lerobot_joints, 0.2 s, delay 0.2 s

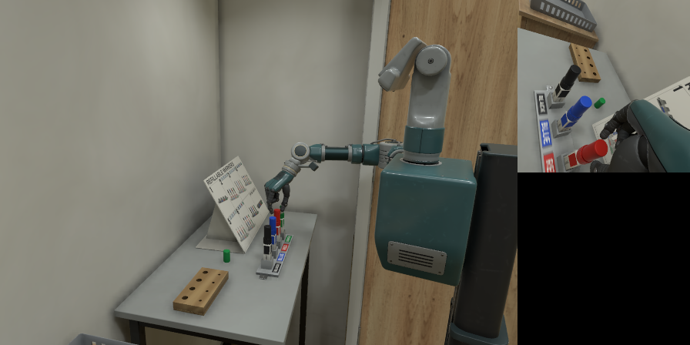R joints 78 74 -80 95 114 -60 -46, 519 -293 155, 0 3 -100, 50 86 3, 19, tips 12 23 124, 15 70 125, 7 44 65, -10 42 57, -22 40 52. Torso joints 677. Base. Camera 1 799 617, 46 -85 -26, -88 -48 1
{"j1.pos": 78.3, "j2.pos": 74.1, "j3.pos": -80.4, "j4.pos": 95.0, "j5.pos": 113.9, "j6.pos": -60.3, "j7.pos": -46.5, "grip.pos": 19, "thumb_x.pos": 12.1, "thumb_y.pos": 23.5, "thumb_z.pos": 123.9, "index_x.pos": 15.2, "index_y.pos": 69.8, "index_z.pos": 125.1, "middle_x.pos": 6.6, "middle_y.pos": 44.2, "middle_z.pos": 65.4, "ring_x.pos": -9.8, "ring_y.pos": 42.5, "ring_z.pos": 56.6, "little_x.pos": -21.9, "little_y.pos": 40.2, "little_z.pos": 51.7, "t1.pos": 677.0, "forward.pos": 0.0, "left.pos": 0.0, "turn_left.pos": 0.0}

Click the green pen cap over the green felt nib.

{"j1.pos": 82.8, "j2.pos": 70.0, "j3.pos": -79.0, "j4.pos": 101.3, "j5.pos": 104.6, "j6.pos": -60.3, "j7.pos": -26.9, "grip.pos": 25, "thumb_x.pos": 15.3, "thumb_y.pos": 20.0, "thumb_z.pos": 123.9, "index_x.pos": 15.2, "index_y.pos": 72.8, "index_z.pos": 125.1, "middle_x.pos": 6.6, "middle_y.pos": 43.9, "middle_z.pos": 73.7, "ring_x.pos": -9.8, "ring_y.pos": 40.3, "ring_z.pos": 65.4, "little_x.pos": -20.7, "little_y.pos": 39.3, "little_z.pos": 58.2, "t1.pos": 677.0, "forward.pos": -0.1, "left.pos": 0.0, "turn_left.pos": 0.0}
